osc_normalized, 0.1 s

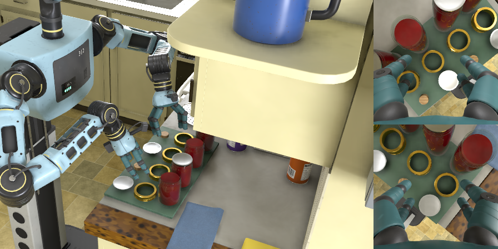R 390 -88 111, 35 29 -89, 63 -78 0, 82, tips 19 -49 131, 19 49 131, -19 49 131, -19 -49 131. L 411 111 127, 34 -28 -90, -65 -76 -1, 81, tips 19 49 131, 19 -48 131, -19 -49 132, -19 49 131. Base. Camera 905 -1124 1041, -28 78 -56, 93 37 7

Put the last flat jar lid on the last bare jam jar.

[-0.026, 0.000, -0.043, 0.000, 0.000, 0.000, -0.47, 0.000, 0.000, 0.000, 0.000, 0.000, 0.000, 0.000, 0.000, 0.000, 0.000, 0.000, 0.000, -0.060, -0.005, -0.068, 0.001, 0.016, 0.007, -0.46, 0.000, 0.000, 0.000, 0.000, 0.000, 0.000, 0.000, 0.000, 0.000, 0.000, 0.000, 0.000, 0.000, 0.000, 0.000]
